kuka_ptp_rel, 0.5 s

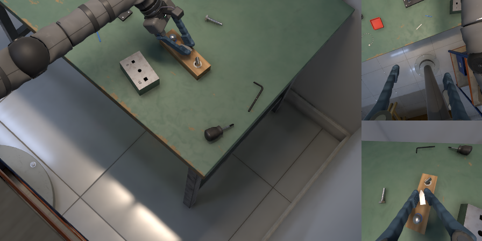R joints 64 -5 27 30 93 89 43, 759 -409 59, 19 -59 -79, -95 -30 0, 14. L joints 117 14 -97 103 -96 101 -155, 415 -31 303, 0 0 -100, -50 -87 0, 124. Camera 176 -845 1304, 30 22 -93, 66 -75 3

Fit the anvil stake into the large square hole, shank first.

R: PTP_REL {A1 0.39, A2 -1.66, A3 0.12, A4 7.04, A5 -2.76, A6 6.84, A7 -6.60}
R: GRIP(0.0)
